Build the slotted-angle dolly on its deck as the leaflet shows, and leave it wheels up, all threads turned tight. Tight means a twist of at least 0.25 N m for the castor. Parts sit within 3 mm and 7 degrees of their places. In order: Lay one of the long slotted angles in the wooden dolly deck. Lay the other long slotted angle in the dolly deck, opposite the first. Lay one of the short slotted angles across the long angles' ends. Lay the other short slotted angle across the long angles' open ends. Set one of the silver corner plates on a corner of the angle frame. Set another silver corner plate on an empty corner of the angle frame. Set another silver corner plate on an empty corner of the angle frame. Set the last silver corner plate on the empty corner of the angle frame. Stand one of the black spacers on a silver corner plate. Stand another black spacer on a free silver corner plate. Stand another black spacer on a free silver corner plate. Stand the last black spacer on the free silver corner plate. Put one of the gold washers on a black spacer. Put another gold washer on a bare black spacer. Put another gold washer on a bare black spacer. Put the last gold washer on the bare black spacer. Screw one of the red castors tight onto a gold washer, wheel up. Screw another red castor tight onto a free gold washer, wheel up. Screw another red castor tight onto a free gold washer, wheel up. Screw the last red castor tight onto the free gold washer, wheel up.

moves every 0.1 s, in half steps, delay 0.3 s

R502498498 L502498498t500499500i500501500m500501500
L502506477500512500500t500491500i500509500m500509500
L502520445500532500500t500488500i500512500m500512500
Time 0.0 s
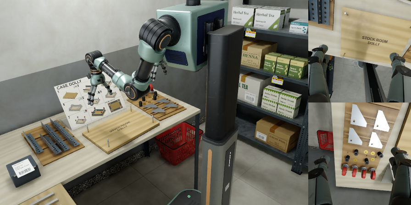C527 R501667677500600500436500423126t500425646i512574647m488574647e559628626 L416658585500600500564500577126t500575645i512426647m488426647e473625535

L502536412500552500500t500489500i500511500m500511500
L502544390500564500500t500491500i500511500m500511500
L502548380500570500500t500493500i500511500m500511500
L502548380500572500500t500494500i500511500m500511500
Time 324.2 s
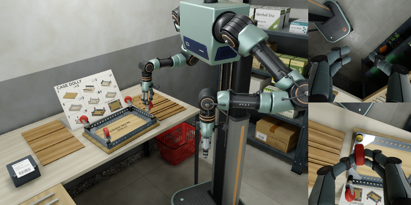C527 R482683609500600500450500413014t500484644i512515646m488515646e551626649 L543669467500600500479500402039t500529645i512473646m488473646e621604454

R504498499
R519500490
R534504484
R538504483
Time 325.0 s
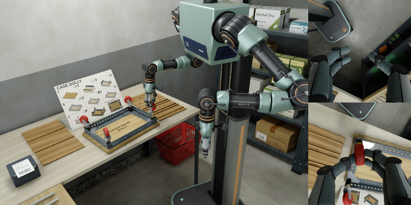C527 R488684606500600500453500412014t500484644i512515646m488515646e558627642 L543669468500600500479500402039t500529645i512473646m488473646e621604454

hold
hold
hold
hold
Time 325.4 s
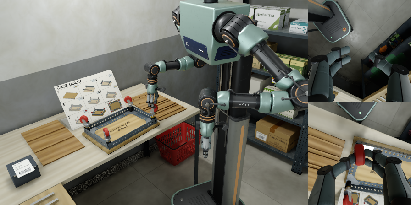C527 R490685604499600499453499412014t500484644i512515646m488515646e561627640 L543668468500600500479500402039t500529645i512473646m488473646e621604454

hold
R500500502
R499500504
hold
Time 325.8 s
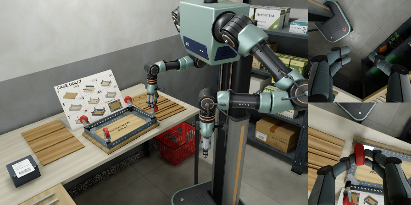C527 R490685604499600499453499412014t500484644i512515646m488515646e561627640 L543669468500600500479500402039t500529645i512473646m488473646e621604454

hold
hold
R502498500
R502500498
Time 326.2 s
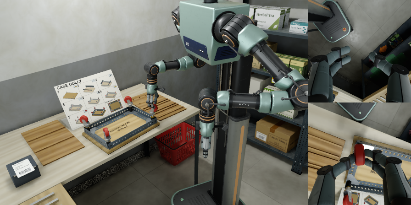C527 R489685605499600499453499412014t500484644i512515646m488515646e561627641 L543668468500600500479500402039t500529645i512473646m488473646e621604454

R502502498
R502506500
R500508500
R500510502
R500498502
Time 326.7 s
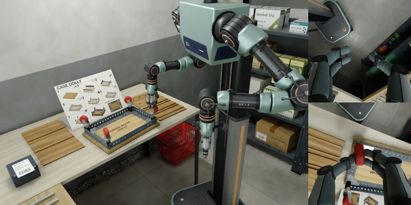C527 R490686604499600499453499412014t500484644i512515646m488515646e561627640 L543669468500600500479500402039t500529645i512473646m488473646e621604454

hold
hold
hold
hold
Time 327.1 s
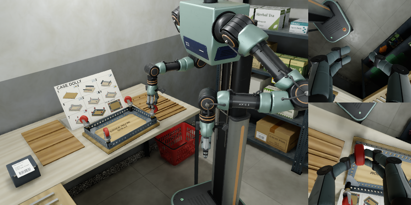C527 R490686604499600499453499412014t500484644i512515646m488515646e562627640 L543669468500600500479500402039t500529645i512473646m488473646e621604454

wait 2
R498498502
hold
R500500498
R504500497
R504498501
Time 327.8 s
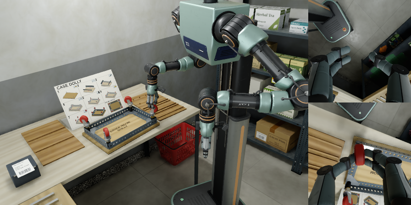C527 R489686604499600499453499412014t500484644i512515646m488515646e561627640 L543669468500600500479500402039t500529645i512473646m488473646e621604454

R501498506
R498498502
R498500498
R502500498
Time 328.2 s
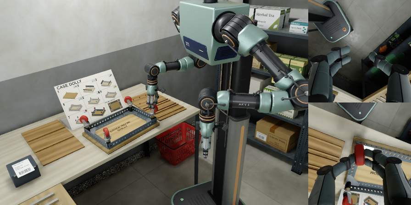C527 R490686604499600499453499412014t500484644i512515646m488515646e562627640 L543669468500600500479500402039t500529645i512473646m488473646e621604454

R504498501
R502498502
R500500502
R498504502
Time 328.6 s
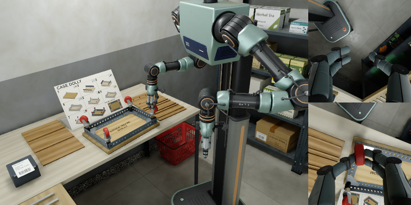C527 R490686604499600499453499412014t500484644i512515646m488515646e562627639 L543669468500600500479500402039t500529645i512473646m488473646e621604454

R500506502
hold
hold
hold
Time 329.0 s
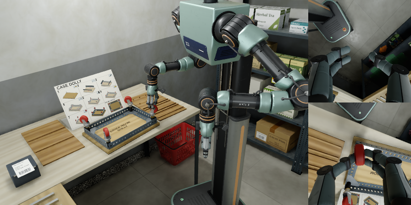C527 R490687604499600499453499412014t500484644i512515646m488515646e562627640 L543669468500600500479500402039t500529645i512473646m488473646e621604454

R500500498500522498500t500512495i500490496m500490496
R497500496500548498500t500502499i500498499m500498499
R493500493500572500500t500499500i500501500m500501500
R490498488500590500500t500498500i500503500m500502500
R484498489500600500500t500497500i500504500m500504500
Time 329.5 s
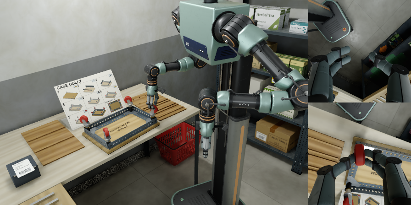C527 R490688604499600499448499415014t500484644i512516646m488515646e561627639 L543668468500600500479500402039t500529645i512473646m488473646e621604454

R480498491500608500500t500495500i500507500m500507500
R477498498500610498500t500485500i500515501m500516501
R476498502500610500500t500483500i500514501
R477500510500612500500t500485499
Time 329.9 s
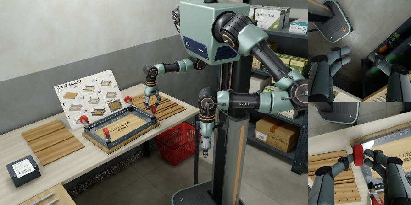C527 R487688602499600500405499469023t500478645i512518646m488518646e559630635 L543668468500600500479500402039t500529645i512473646m488473646e621604454

R481502516500610500500t500490499m500505500
R483500519500608500500
R486500523500612502500t500499500
R495500527500610502500t500502501i500501500m500501500
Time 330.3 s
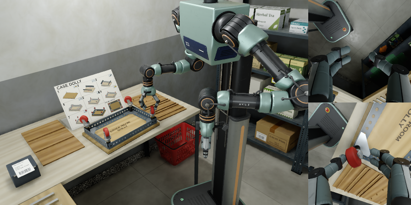C527 R483688603500600500408500538053t500462645i512531647m488531647e555630636 L543669468500600500479500402039t500529645i512473646m488473646e621604454

R502500530498612500500t500505501
R507500529498612500500t500506501
R513502526500608500500t500508500
R516502532500586500500t500507500
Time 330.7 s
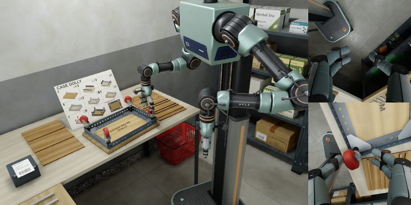C527 R480688607500600501462500593060t500456645i512533647m488533647e551628643 L543669468500600500479500402039t500529645i512473646m488473646e621604454

R517500539500558500500t500507500
R523500547500520500500t500507500
R533500547500488500500
R544500530500462500500
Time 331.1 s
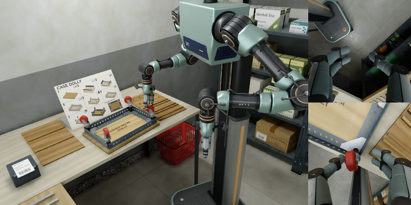C527 R482688613500600500534500594056t500461646i512533647m488534647e551623653 L543669468500600500479500402039t500529645i512473646m488473646e621604454

R552500505500450500500t500504499
R542500472502444500500
R520498445502442500500t500500499
R486498433500444500500t500497500
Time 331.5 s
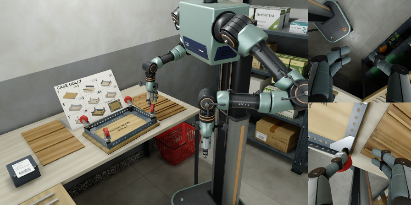C527 R488688621500600500532500595051t500466646i512534647m488534647e551612667 L543668468500600500479500402039t500529645i512473646m488473646e621604454

R452498436500444500500t500496501
R425500459500444500500t500494501
R412500486500442500500t500494501
R421500523500444500500
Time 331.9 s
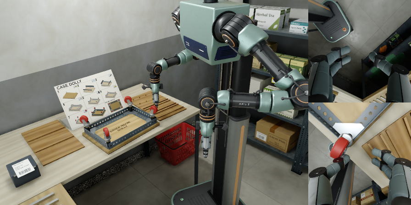C527 R493688613500600500492500600046t500470644i512534647m488534647e560620653 L544668468500600500479500402039t500529645i512473646m488473646e621604454

R442500549500444500500
R482500558500444500500
R518500552500444500500t500503500
R547500526500444500500t500503500
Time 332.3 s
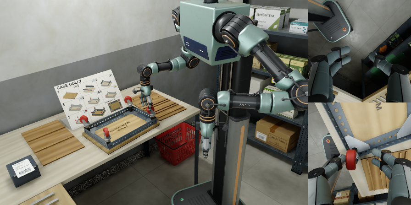C527 R478688609500600500453500588055t500462646i512534647m488534647e548628646 L543669467500600500479500402039t500529645i512473646m488473646e621604454

R560498493500444500500t500502500
R553500456500444500500
R534500429500444500500
R501498414500442500500
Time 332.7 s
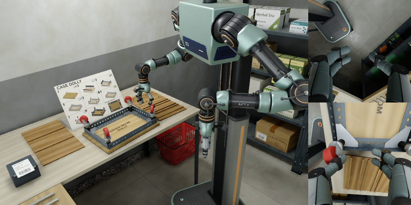C527 R478689618500600500422500562052t500465645i512534647m488534647e545620659 L543668468500600500479500402039t500529645i512473646m488473646e621604454

R467498421500446500500t500497501
R441500444500444500500
R430500474500444500500
R441500513500444500500
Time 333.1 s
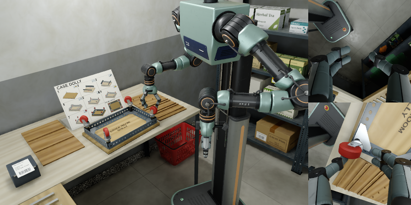C527 R485689607500600500403500526050t500466645i512534647m488534647e556628642 L544668468500600500479500402039t500529645i512473646m488473646e621604454

R463500539500444500500t500503499
R500502555500444502500t500503499
R535500548498446500500
R568500526500444500500
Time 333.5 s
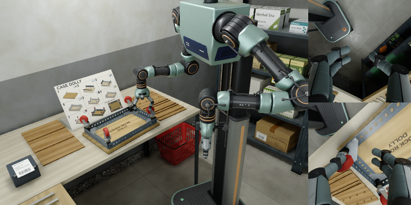C527 R472689601500600501402501480053t500463646i512534647m488534647e544633634 L543669467500600500479500402039t500529645i512473646m488473646e621604454

R580500493500444500500
R574500458500444500500t500497501
R555498433500444500500
R522500423500444500500t500497501
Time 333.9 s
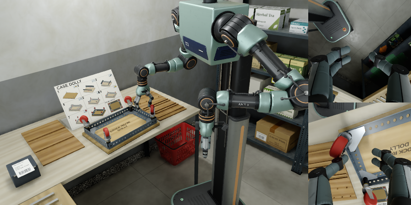C527 R477689608500600500415500447049t500467645i512534647m488534647e548629644 L543668468500600500479500402039t500529645i512473646m488473646e621604453

R489500429500444500500t500499500
R459500453500444500500
R446500485500446500500t500503499
R451500523500444500500
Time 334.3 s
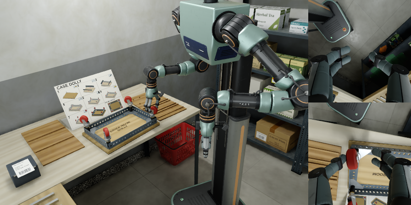C527 R489689597500600500443500418054t500463646i512534647m488534647e563631625 L544668468500600500479500402039t500529645i512473646m488473646e621604454

R473502554498444500500t500502500
R509502570498442500500
R543500567500444500500
R565498545500450500500t500497500
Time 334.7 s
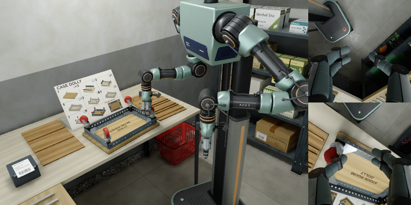C527 R480689592500600501480501402051t500466645i512534647m488534647e555634619 L543669467500600500479500402039t500529645i512473646m488473646e621604454

R571498520500456500500
R559500501500464500500t500497500
R538500495500474500500
R503496504
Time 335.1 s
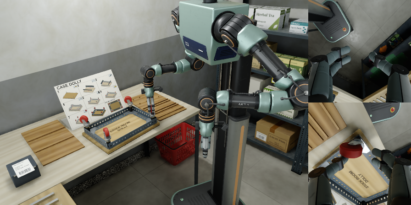C527 R488689605500600500524500403051t500466645i512534647m488534647e562627639 L543668468500600500479500402039t500529645i512473646m488473646e621604454

R476494515t500501500
R469496518500500500500t500502500
R478498514
hold
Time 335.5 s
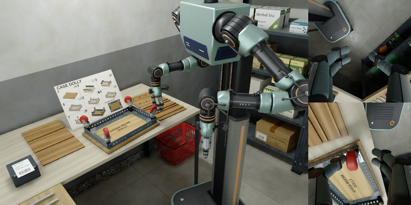C527 R494689605499600500539500408054t500463645i512534647m488534647e566626639 L544669467500600500479500402039t500529645i512473646m488473646e621604454

R498498502500500500500
R502498500
hold
Rt500504500i500496500m500496500
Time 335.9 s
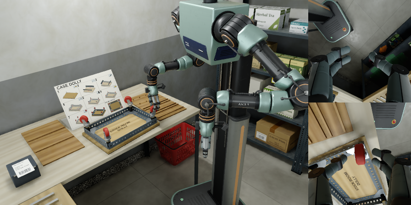C527 R489688608500600500539500408052t500464645i512534647m488534647e560626644 L543668468500600500479500402039t500529645i512473646m488473646e621604454

R502500500t500512500i500488500m500488500
R504500497500502500500t500512500i500488500m500488500
Rt500512500i500488500m500488500
R502498500500502500500t500512500i500488500m500488500
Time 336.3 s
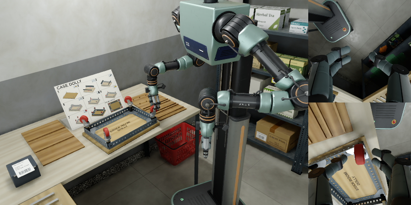C527 R490688607500600500539500408049t500466645i512532647m488532647e560626643 L543669468500600500479500402039t500529645i512473646m488473646e621604454

R500500500500502500500t500512500i500488500m500488500
R500500500500504500500t500506498i500495498m500495498
Rt500512494i500493496m500493496
Rt500519490i500489494m500487493
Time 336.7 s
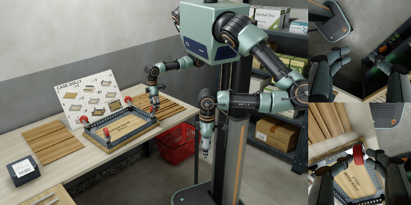C527 R490688607500600500538500408020t500480646i512518647m488518647e561626643 L543669468500600500479500402039t500529645i512473646m488473646e621604454

R500498500500502500500t500520490i500488495m500486494
R502498498500504500500i500488495m500486494
Rt500521490i500486494m500484493
R502496498500506500500m500484494
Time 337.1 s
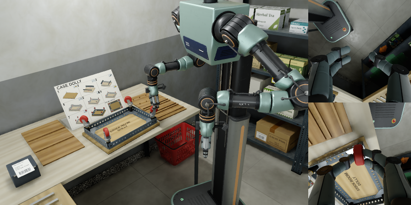C527 R490689607500600500537500407015t500483645i512514645m488516646e561626642 L543668468500600500479500402039t500529645i512473646m488473646e621604454

R502496498500520500500
R501496496498540500500
R501496492498566500500
R500498490500586500500
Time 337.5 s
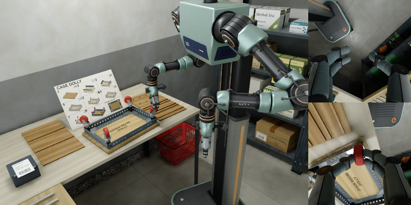C527 R490689607500600500534500406014t500483645i512514645m488515645e561626642 L543668468500600500479500402039t500529645i512473646m488473646e621604454

R500498490500592500500
R498496490500596500500
R496498491500596500500
R494498491500596500500
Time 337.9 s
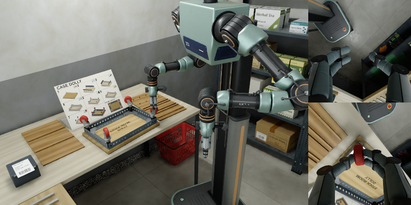C527 R490689605500600500482500402014t500483645i512514645m488515646e561627639 L543668468500600500479500402039t500529645i512473646m488473646e621604454

R493498493500596500500
R493498495500596500500
R491498498500596500500
R491498498500594500500
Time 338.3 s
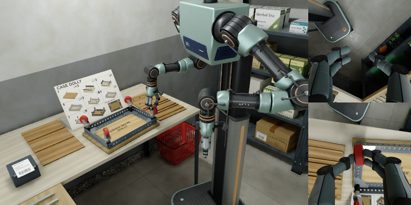C527 R489689603500600500423500436014t500483645i512514645m488515646e561628636 L543668468500600500479500402039t500529645i512473646m488473646e621604454

R492498499500586500500
R494498501500576500500
R494498503500568500500
R494498503500566500500
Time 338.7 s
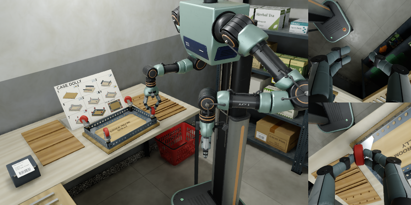C527 R487689603500600500400500491014t500483644i512514645m488516646e560629635 L543669468500600500479500402039t500529645i512473646m488473646e621604454

R495498505500566500500
R497498505500568500500
R497498505500568500500i500486495m500483493
R497498507500568500500
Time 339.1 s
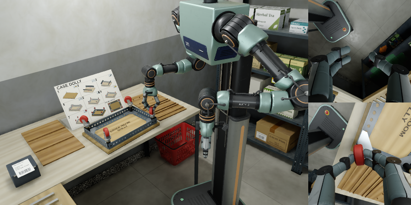C527 R486689603500600500409500541014t500483644i512514645m488516646e558629636 L543669468500600500479500402039t500529645i512473646m488473646e621604454

R497498507498570500500
R499498508498568500500
R499498508500566500500
R499498508500566498500
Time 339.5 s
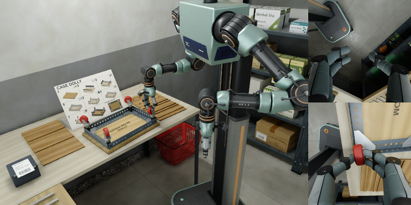C527 R485689604500600501439499579014t500483645i512514645m488516646e557629637 L543669468500600500479500402039t500529645i512473646m488473646e621604454

R501498508500552498500
R501498506500536500500i500488495m500481492
R503498506500526500500
R502498502500498500500
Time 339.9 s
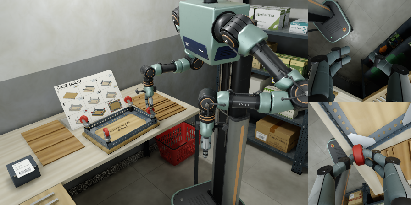C527 R484689605500600500481500598015t500483645i512513645m488517646e556629639 L543669467500600500479500402039t500529645i512473646m488473646e621604454

R502498502500490500500
hold
hold
hold
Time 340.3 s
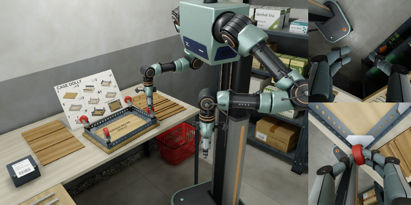C527 R484689605500600500495500600015t500483645i512512645m488517646e555629640 L543669468500600500479500402039t500529645i512473646m488473646e621604454

Rt500519491i500490496m500482493
Rt500509497i500495499m500492498
Rt500499500i500501500m500501500
Rt500498500i500502500m500502500
Rt500497500i500503500m500503500
R500500500t500497500i500504500m500504500
Rt500492500i500511501m500508500
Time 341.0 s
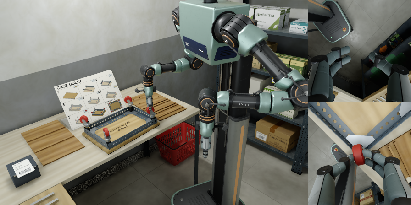C527 R484689605500600500493500600016t500482645i512513646m488517647e555629640 L543669468500600500479500402039t500529645i512473646m488473646e621604454

hold
Ri500509501m500505500
hold
R500498502
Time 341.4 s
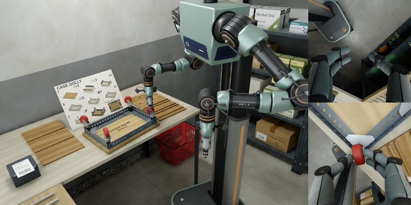C527 R484689605500600500494500600025t500477645i512518646m488522647e555629640 L543669468500600500479500402039t500529645i512473646m488473646e621604454

R500482500
R500460498
R493448493
R487448484
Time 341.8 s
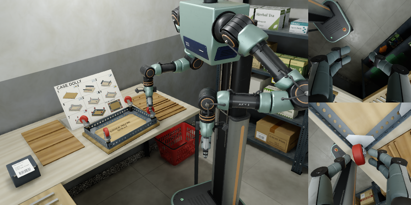C527 R484688605500600500494500600037t500472645i512526647m488527647e555629640 L543669468500600500479500402039t500529645i512473646m488473646e621604454

R484456481
R487468484
R493482493
R498492498
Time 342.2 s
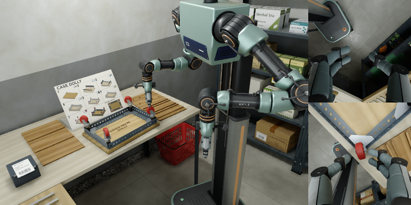C527 R482678603500600500494500600037t500472645i512526647m488527647e551630638 L543668468500600500479500402039t500529645i512473646m488473646e621604454

hold
hold
hold
hold
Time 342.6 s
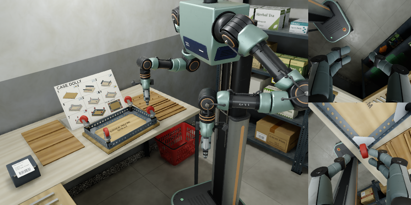C527 R481675601500600500494500600037t500472645i512526647m488527647e550631637 L543669467500600500479500402039t500529645i512473646m488473646e621604454

hold
hold
hold
hold
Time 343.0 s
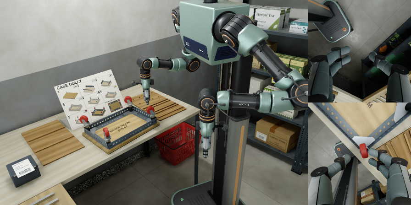C527 R481675601500600500494500600037t500472645i512526647m488527647e550631637 L543669468500600500479500402039t500529645i512473646m488473646e621604454

hold
hold
hold
hold
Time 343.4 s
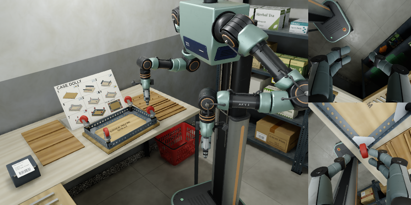C527 R481675601500600500494500600037t500472645i512526647m488527647e550631637 L543669468500600500479500402039t500529645i512473646m488473646e621604454

done
